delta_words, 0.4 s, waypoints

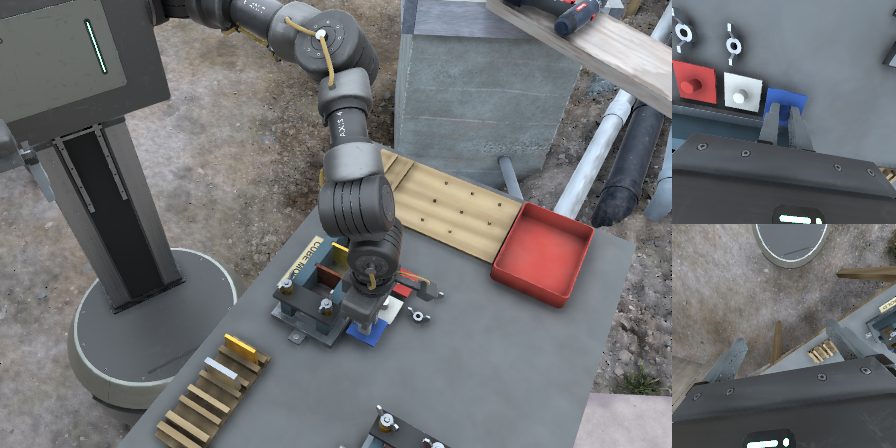R -452 579 513, 0 100 0, 85 0 53, 110. L 60 825 482, 0 100 -1, -51 -1 -86, 14. Base. Camera 1716, 1 76 64, 100 -1 0

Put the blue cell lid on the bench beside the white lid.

R right 0 L down 21 tipaway 0 close 14 B500500500
